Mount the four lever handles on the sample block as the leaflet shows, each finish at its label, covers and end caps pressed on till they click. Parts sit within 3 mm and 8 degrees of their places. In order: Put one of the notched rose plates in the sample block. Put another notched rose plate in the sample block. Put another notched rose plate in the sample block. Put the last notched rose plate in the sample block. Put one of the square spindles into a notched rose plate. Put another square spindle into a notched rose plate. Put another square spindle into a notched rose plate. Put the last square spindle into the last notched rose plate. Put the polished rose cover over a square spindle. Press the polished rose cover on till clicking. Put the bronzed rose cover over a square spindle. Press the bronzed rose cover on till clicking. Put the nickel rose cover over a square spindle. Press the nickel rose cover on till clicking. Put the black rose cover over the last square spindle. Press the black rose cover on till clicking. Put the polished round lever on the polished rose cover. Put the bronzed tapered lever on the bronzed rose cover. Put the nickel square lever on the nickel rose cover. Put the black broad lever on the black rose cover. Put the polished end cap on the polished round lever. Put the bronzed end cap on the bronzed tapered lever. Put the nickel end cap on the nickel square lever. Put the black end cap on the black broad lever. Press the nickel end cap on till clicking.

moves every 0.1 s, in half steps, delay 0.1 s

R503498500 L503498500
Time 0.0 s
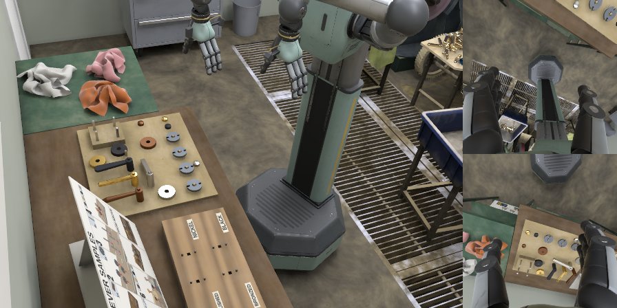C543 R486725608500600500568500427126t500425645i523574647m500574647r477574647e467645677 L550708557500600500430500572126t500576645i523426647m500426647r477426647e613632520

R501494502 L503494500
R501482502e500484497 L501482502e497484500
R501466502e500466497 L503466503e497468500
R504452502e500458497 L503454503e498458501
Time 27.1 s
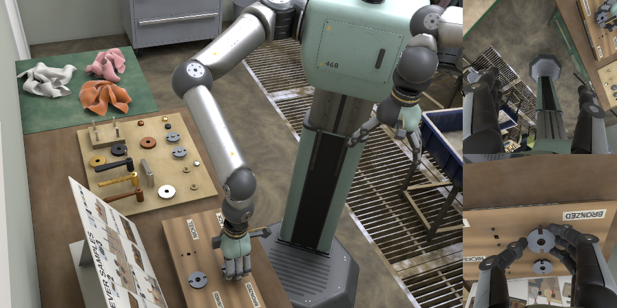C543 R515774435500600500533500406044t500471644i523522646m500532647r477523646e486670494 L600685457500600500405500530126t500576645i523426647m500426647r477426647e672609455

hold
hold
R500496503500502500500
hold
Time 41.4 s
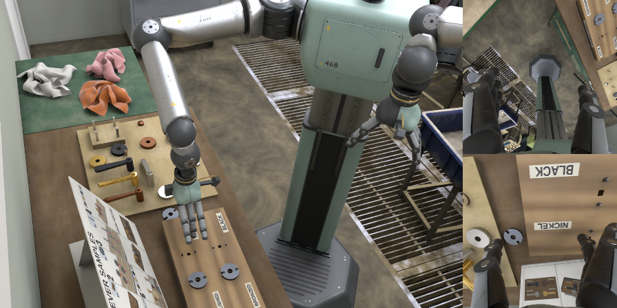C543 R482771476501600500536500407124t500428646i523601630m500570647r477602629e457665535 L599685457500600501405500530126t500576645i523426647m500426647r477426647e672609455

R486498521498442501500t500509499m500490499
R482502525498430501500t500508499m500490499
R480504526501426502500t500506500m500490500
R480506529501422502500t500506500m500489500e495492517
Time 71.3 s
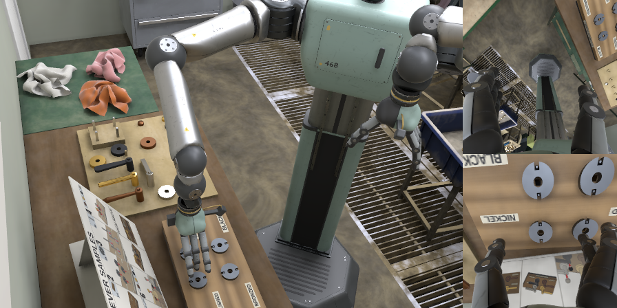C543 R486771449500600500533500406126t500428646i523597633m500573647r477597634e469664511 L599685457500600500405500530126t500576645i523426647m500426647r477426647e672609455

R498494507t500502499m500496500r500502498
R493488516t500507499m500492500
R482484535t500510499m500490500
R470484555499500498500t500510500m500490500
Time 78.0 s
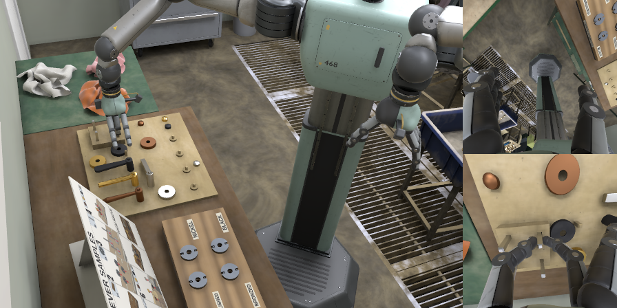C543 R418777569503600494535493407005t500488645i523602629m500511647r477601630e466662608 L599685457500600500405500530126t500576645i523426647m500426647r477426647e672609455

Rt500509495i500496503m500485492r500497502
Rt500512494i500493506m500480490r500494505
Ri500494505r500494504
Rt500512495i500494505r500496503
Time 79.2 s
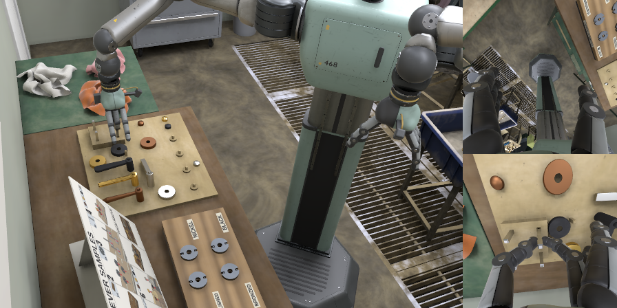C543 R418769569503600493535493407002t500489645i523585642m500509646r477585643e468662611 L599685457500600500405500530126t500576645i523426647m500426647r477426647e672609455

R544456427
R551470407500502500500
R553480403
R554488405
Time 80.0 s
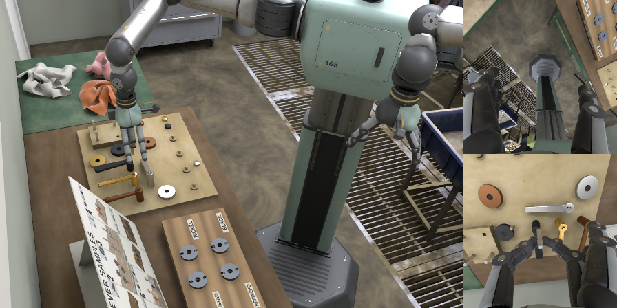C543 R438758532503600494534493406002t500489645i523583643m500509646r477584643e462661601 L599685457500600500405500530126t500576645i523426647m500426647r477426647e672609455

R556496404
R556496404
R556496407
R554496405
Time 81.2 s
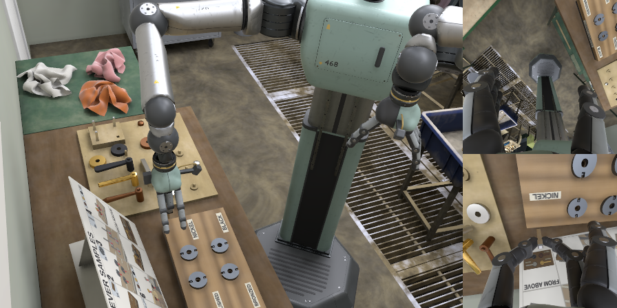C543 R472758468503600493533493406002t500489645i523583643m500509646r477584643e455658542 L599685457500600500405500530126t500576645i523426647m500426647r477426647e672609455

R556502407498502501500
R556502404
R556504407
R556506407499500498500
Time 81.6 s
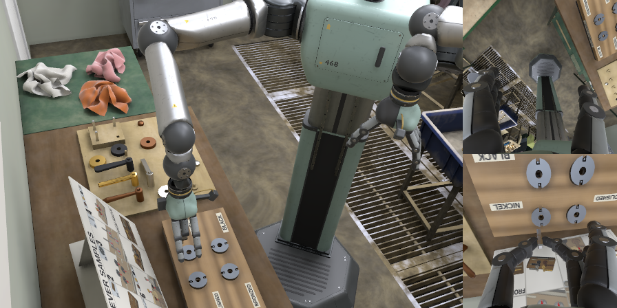C543 R483759447502600493532493406002t500489645i523583643m500509646r477584643e463658520 L599685457500600500405500530126t500576645i523426647m500426647r477426647e672609455

R552510412
R543514429
R531518452
R515518477
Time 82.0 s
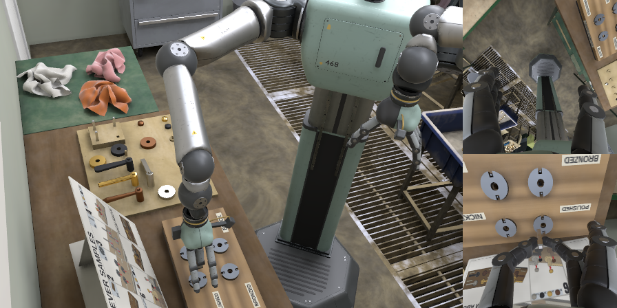C543 R493762429503600493532493406002t500489645i523583643m500509646r477584643e476662502 L600685457500600500405500530126t500576645i523426647m500426647r477426647e672609455

R505518496
R498514504
R500508503
hold
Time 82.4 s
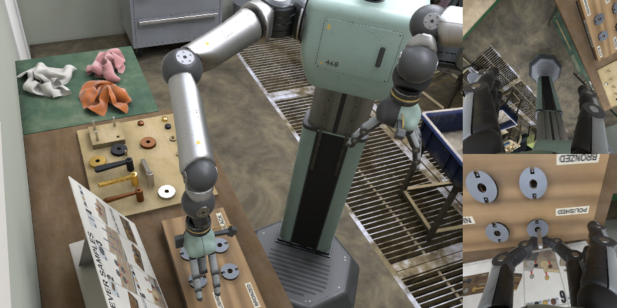C543 R494766427503600493532492406002t500489645i523583643m500509646r477584643e479665499 L600685457500600500405500530126t500576645i523426647m500426647r477426647e672609455

hold
hold
hold
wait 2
R500498503
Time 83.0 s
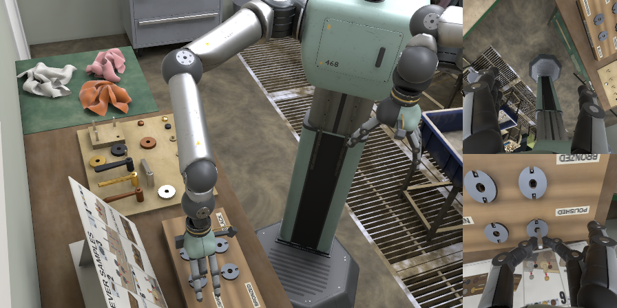C543 R494766427503600493532492406002t500489645i523583643m500509646r477584643e479665499 L600685457500600500405500530126t500576645i523426647m500426647r477426647e672609455

R498498504
Re503494495
hold
hold
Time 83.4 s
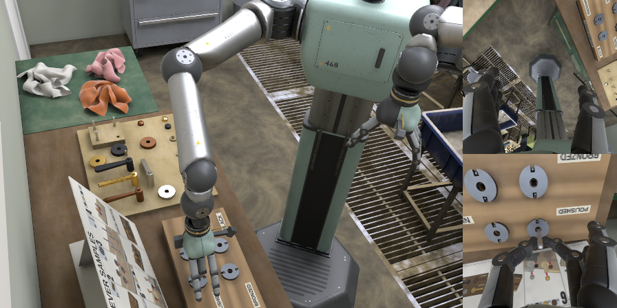C543 R493767427503600493532492406002t500489645i523583643m500509646r477584643e479664499 L600686457500600501405500530126t500576645i523426647m500426647r477426647e672609455

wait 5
R503498503
R503500503
R501504502
R501506502
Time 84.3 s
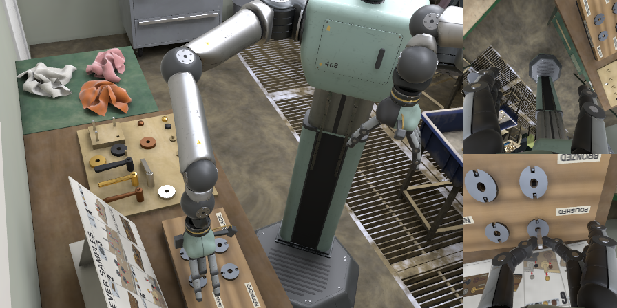C543 R494767428503600493532492406002t500489645i523583643m500509646r477584643e479664499 L600685457500600501405500530126t500576645i523426647m500426647r477426647e672609455

R503508503
R503510503
R500512503
R500510503
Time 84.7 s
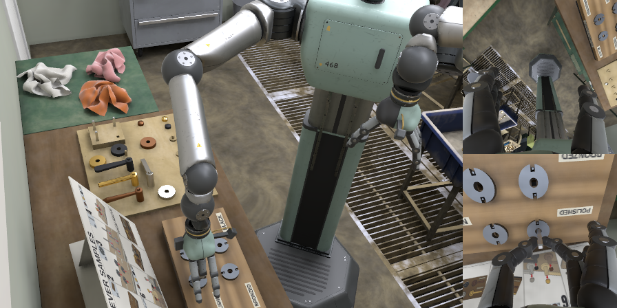C543 R494769427503600493532492406002t500489645i523583643m500509646r477584643e480665499 L600685457500600501405500530126t500576645i523426647m500426647r477426647e672609455

R501504502
hold
hold
R501506504
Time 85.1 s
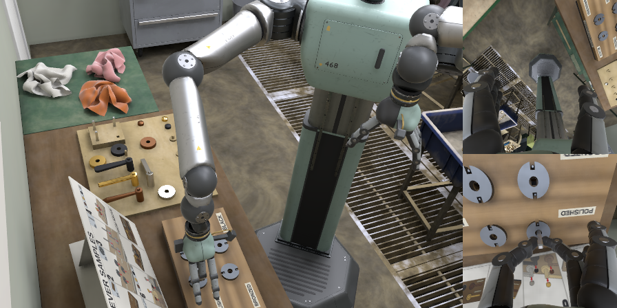C543 R493771427503600493532492406002t500489645i523583643m500509646r477584643e480666498 L600685457500600500405500530126t500576645i523426647m500426647r477426647e672609455

R501516504
R501520502
R501518502
R501512502498502501500
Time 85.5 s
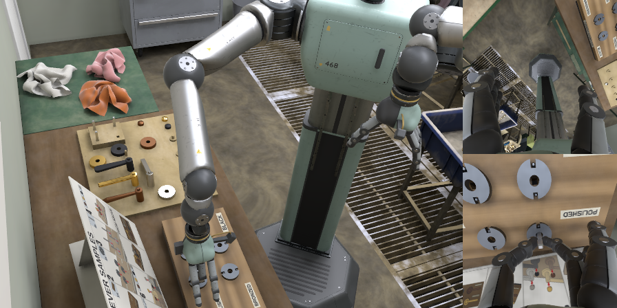C543 R493774428503600493532492406002t500489645i523583643m500509646r477584643e481668498 L600685457500600500405500530126t500576645i523426647m500426647r477426647e672609455

R501506502
R503502503
hold
hold
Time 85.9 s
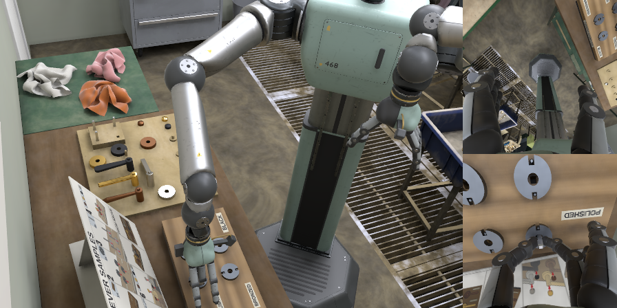C543 R493775427502600492532492406002t500489644i523583643m500509646r477584643e481669498 L600685457500600500405500530126t500576645i523426647m500426647r477426647e672609455

Rt500509496m500486493r500503498
Rt500503499m500495498r500501499
Rt500499500m500501500r500501500
hold
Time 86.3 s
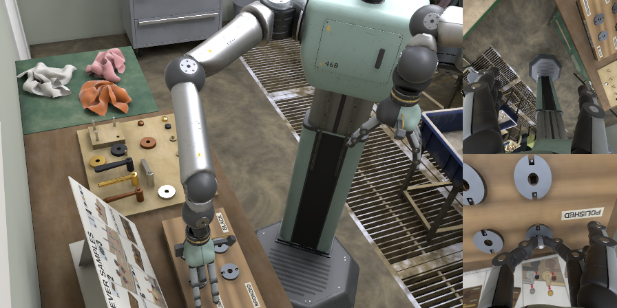C543 R493775427502600492532492405004t500489644i523583643m500511646r477583644e481669498 L600685457500600500405500530126t500576645i523426647m500426647r477426647e672609455

Rt500498500r500502499
Rm500500499
Rt500496500i500504498m500502499r500504498
Rt500493501i500509494m500505500r500508495
Rt500491501i500511493r500506496
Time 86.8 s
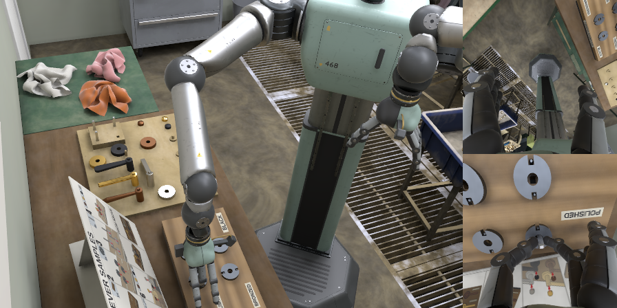C543 R494776427502600492532492406007t500488644i523583643m500512646r477585642e481669498 L600685457500600501405500530126t500576645i523426647m500426647r477426647e672609455

Rt500491502i500511493r500511492
Rt500491502i500511492r500507495
Rr500511491
R499502506t500493502
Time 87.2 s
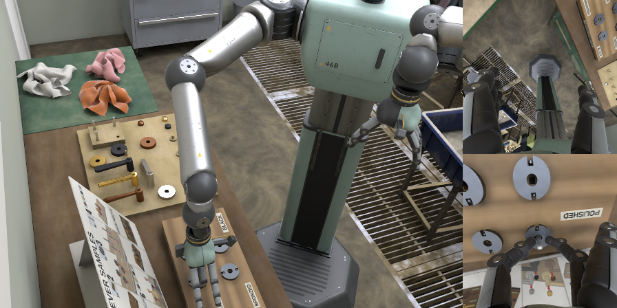C543 R494775427502600492532492406016t500483644i523597634m500516646r477594636e481669498 L600685457500600500405500530126t500576645i523426647m500426647r477426647e672609455

Ri500504497
hold
R499500506t500493502m500502500r500504496
R499490506t500492502
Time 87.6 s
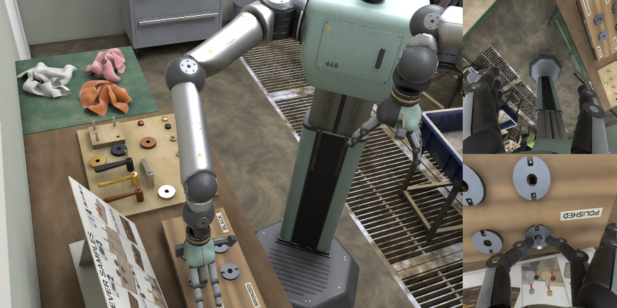C543 R494775427502600492532492406018t500481644i523601630m500517646r477600632e481669498 L600685457500600500405500530126t500576645i523426647m500426647r477426647e672609455

R499474506
R495452509t500499500r500503498
R488438520t500504499
R469454551t500505499
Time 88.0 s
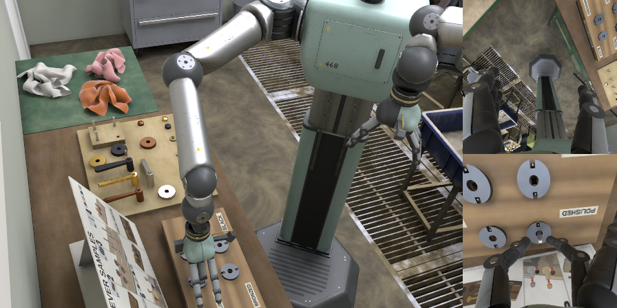C543 R493770428502600492532492406026t500475646i523602629m500518647r477600631e479666500 L599685457500600501405500530126t500576645i523426647m500426647r477426647e672609455

R450474576e445474562
R441488589
R439492590502498499500
R437496591
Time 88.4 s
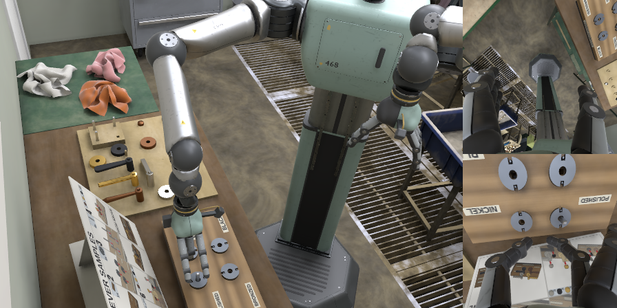C543 R484763442502600492532491406022t500479645i523602629m500519647r477602629e467660513 L600685457500600500405500530126t500576645i523426647m500426647r477426647e672609455

R439494587
R442496588
R442496590
R440496592
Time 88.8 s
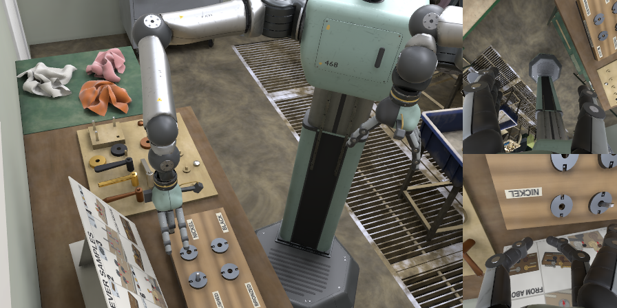C543 R470763461503600492533492406022t500479645i523602629m500519647r477602629e457659533 L599685457500600501405500530126t500576645i523426647m500426647r477426647e672609455

R439498590
R439498590
R441498589
R442498590501498502500
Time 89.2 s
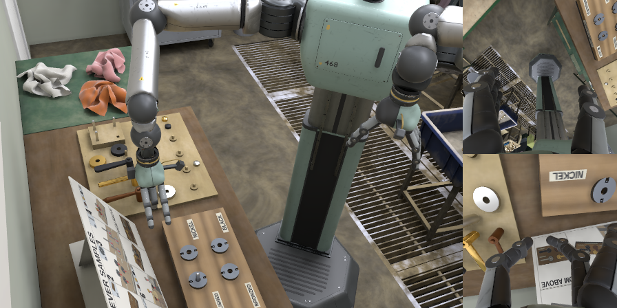C543 R457763481503600492533492406022t500479645i523602629m500519647r477602629e453659553 L599685457500600501405500530126t500576645i523426647m500426647r477426647e672609455

R442500590
R442500590
R442500588
R442500588
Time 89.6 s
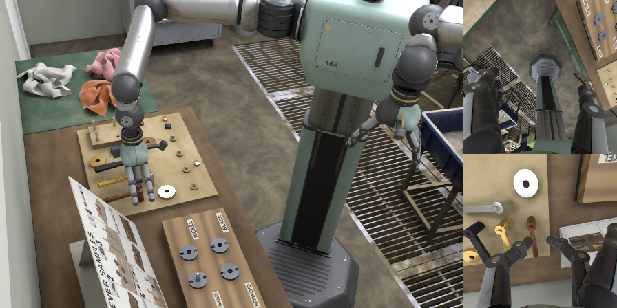C543 R444763501503600492534492406022t500479645i523602629m500519647r477602629e453659572 L599685457500600501405500530126t500576645i523426647m500426647r477426647e672609455

R439500590
R440500592
R442502590e516504549
R442502590e515512542
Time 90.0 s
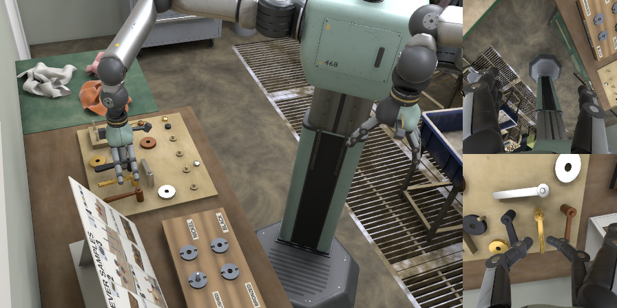C543 R431764520503600492533492406022t500479645i523602629m500519647r477602629e456659586 L599685457500600501405500530126t500576645i523426647m500426647r477426647e672609455

R442502590e512506537
R442502588501498502500e510500525
R443504589e507500518
R442506588e504502512
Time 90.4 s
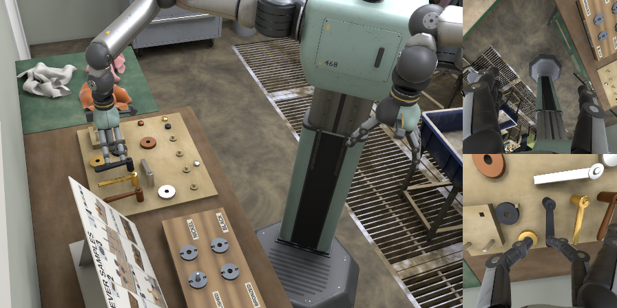C543 R418765540503600492534492406022t500479645i523602629m500518647r477602629e459660595 L599685457500600500405500530126t500576645i523426647m500426647r477426647e672609455

R445508588
R452506572
R465506556
R478506536
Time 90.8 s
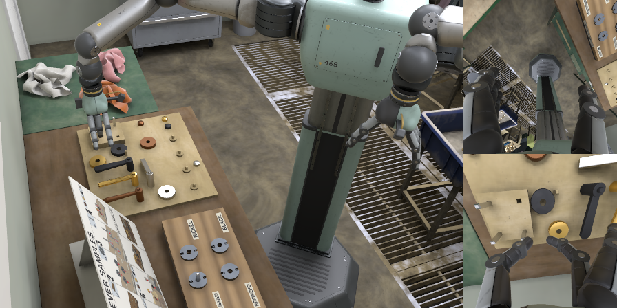C543 R406767557503600492534492406022t500479645i523602629m500518647r477602629e460661597 L599685457500600500405500530126t500576645i523426647m500426647r477426647e672609455

R488504523
R494504512
R499504508
R503500503500500500500
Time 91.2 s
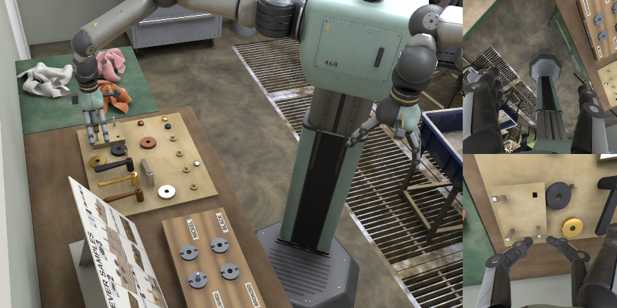C543 R402769563503600492534492406022t500479645i523602629m500518647r477602629e460660595 L599685457500600500405500530126t500576645i523426647m500426647r477426647e672609455

hold
hold
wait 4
R504498499
hold
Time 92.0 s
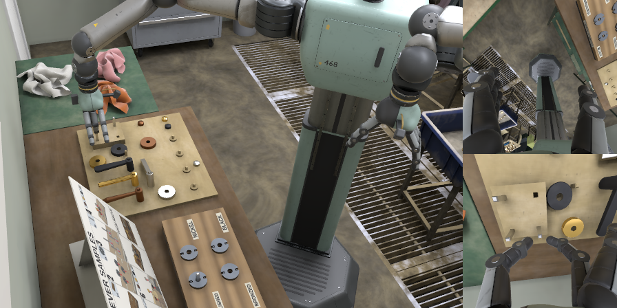C543 R401769563503600492534492406022t500479645i523602629m500518647r477602629e459660595 L599685457500600500405500530126t500576645i523426647m500426647r477426647e672609455

hold
hold
R501512502502498499500
R501526502504496499500
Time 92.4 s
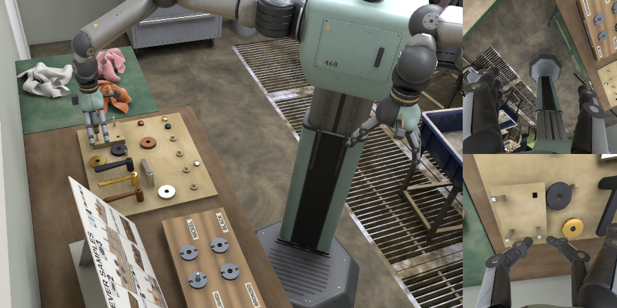C543 R402769563503600492534492406022t500479645i523602629m500518647r477602629e459660595 L599685457500600500405500530126t500576645i523426647m500426647r477426647e672609455

R502530499
R503526500
R504516502
R504508502
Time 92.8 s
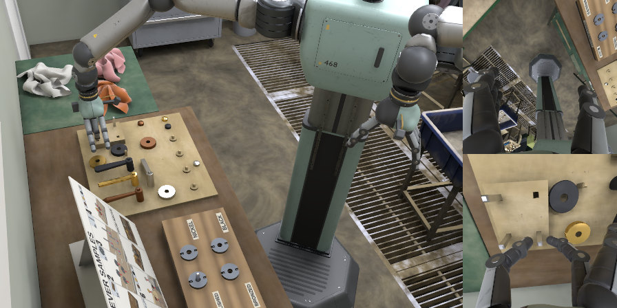C543 R402776563504600495536494407022t500479645i523602629m500518647r477602629e458661590 L599685457500600501405500530126t500576645i523426647m500426647r477426647e672609455

R504502502
hold
hold
Rt500502500m500498500
Rt500505500m500495500
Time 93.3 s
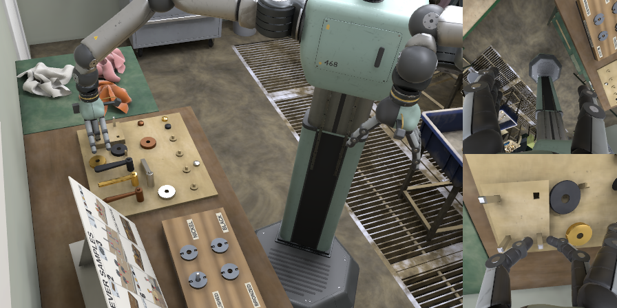C543 R402777563504600494536494407022t500479645i523602629m500518647r477602629e457661590 L599685457500600500405500530126t500576645i523426647m500426647r477426647e672609455

Rt500505500
Rt500505500m500495500
Rt500505500m500495500
Rt500505500m500495500
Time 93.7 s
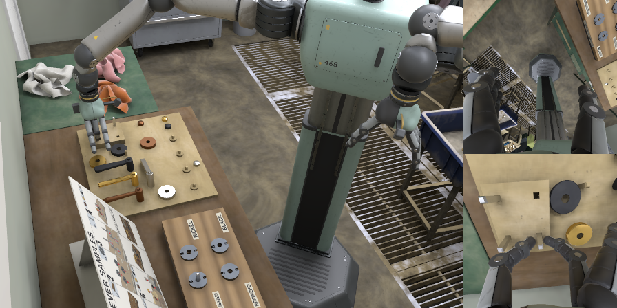C543 R402777563503600494536494407011t500484645i523602629m500513647r477602629e457661590 L599685457500600500405500530126t500576645i523426647m500426647r477426647e672609455

Rt500505500m500495500
Rt500506500m500495500
Rt500504498i500499501m500493497r500499501
Rt500508496i500495504m500486493r500494505
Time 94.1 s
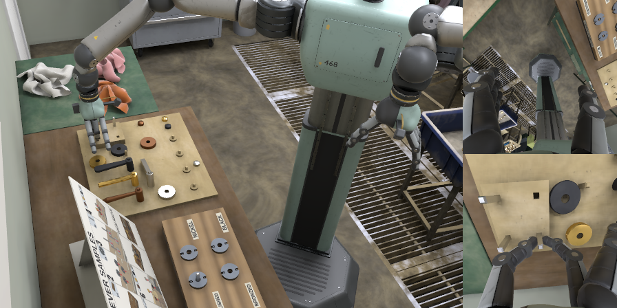C543 R402777563503600494536494407005t500488646i523602629m500511648r477602629e457661590 L599685457500600500405500530126t500576645i523426647m500426647r477426647e672609455

Rt500512494i500494505m500480489
Rt500512494i500494505r500494505
Rt500513494i500494505m500481491r500494505
Ri500494505r500493505
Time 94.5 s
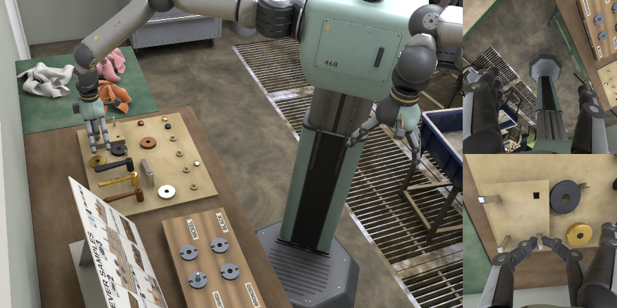C543 R402777563503600494536494407002t500489645i523596634m500509646r477596634e457661590 L599685457500600500405500530126t500576645i523426647m500426647r477426647e672609455

Ri500493505r500493505
Rr500493504
R501486502r500494504
R503470500i500497502r500494503
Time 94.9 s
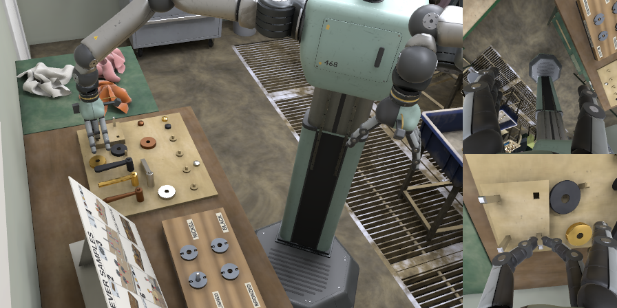C543 R402777563504600495536494407002t500489645i523589640m500509646r477588640e457661590 L599685457500600500405500530126t500576645i523426647m500426647r477426647e672609455

R506448501i500497502r500495503
R510432497
R533438468r500497502
R558456438
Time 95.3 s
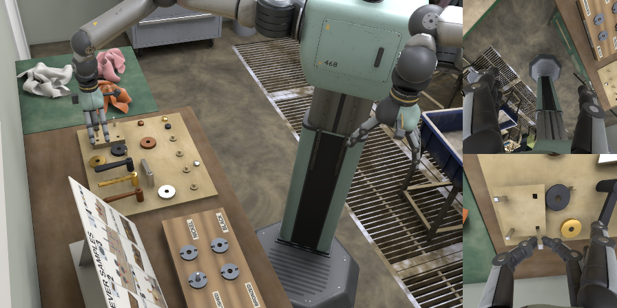C543 R403765561503600494536493407002t500489645i523586642m500509646r477583643e460660595 L599685457500600500405500530126t500576645i523426647m500426647r477426647e672609455

R570472424r500499500
R574480420
R576486419499502498500
R574488420r500498500
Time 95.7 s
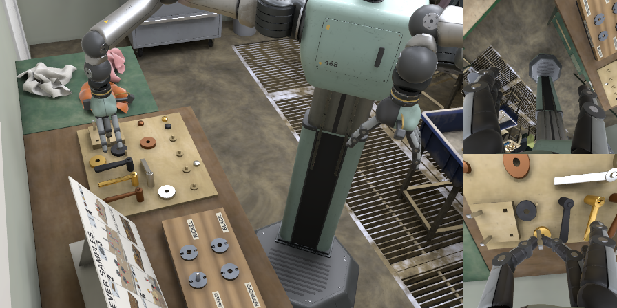C543 R418760545503600495536494407002t500489645i523586642m500509646r477581644e461659599 L599685457500600501405500530126t500576645i523426647m500426647r477426647e672609455

R574490420
R574492423r500497501
R575494421497500500500
R576494419
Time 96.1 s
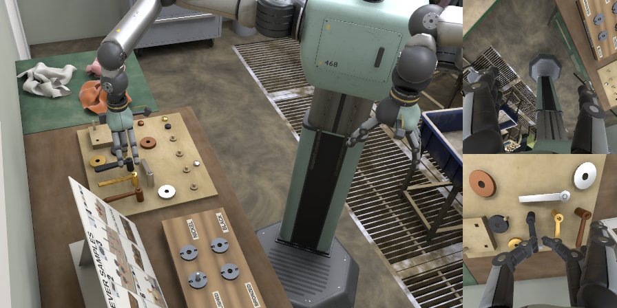C543 R433758527503600494535494407002t500489645i523586642m500509646r477578645e459659594 L599685457500600500405500530126t500576645i523426647m500426647r477426647e672609455

R574494420
R576496419499502498500
R577496420
R577496420
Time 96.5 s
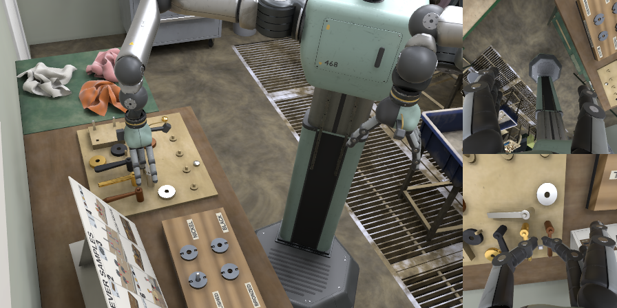C543 R449758509503600494534493406002t500489645i523586642m500509646r477577645e455659583 L599685457500600500405500530126t500576645i523426647m500426647r477426647e672609455

R577498420
R575498421e490496411
R575498421497502500500e496490408
R574496420e502496403
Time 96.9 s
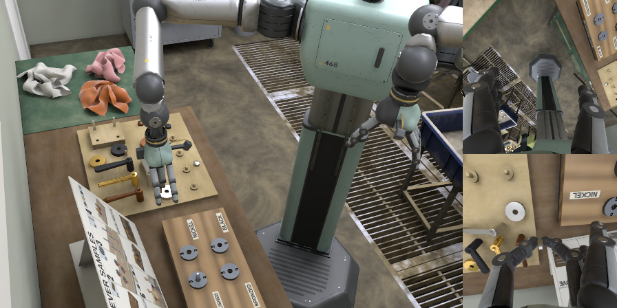C543 R465758491503600494534493406002t500489645i523586642m500509646r477577645e453659565 L599685457500600500405500530126t500576645i523426647m500426647r477426647e672609455

R575500421
R577500420
R575500421
R575502421
